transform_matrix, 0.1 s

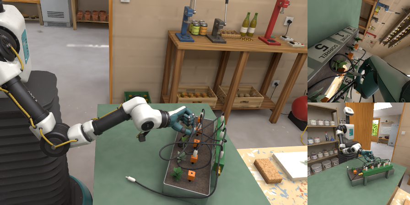R 673 -335 140, 82 -47 -33, 49 87 1, 1, tips 18 35 106, 19 57 108, 7 45 62, -10 43 55, -22 42 50. Base. Camera 282 -960 701, 27 80 -54, 96 -26 9
matrix: -0.281 0.495 0.822 0.673 0.168 0.869 -0.465 -0.335 -0.945 0.007 -0.328 0.140; gripper: 0.001; thumb: 0.018 0.035 0.106; index: 0.019 0.057 0.108; middle: 0.007 0.045 0.062; ring: -0.010 0.043 0.055; little: -0.022 0.042 0.050
base: 0.000 0.000 0.000

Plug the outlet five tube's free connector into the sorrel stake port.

matrix: -0.281 0.495 0.822 0.680 0.168 0.869 -0.466 -0.340 -0.945 0.007 -0.327 0.134; gripper: 0.000; thumb: 0.019 0.045 0.101; index: 0.020 0.045 0.101; ring: -0.010 0.044 0.055
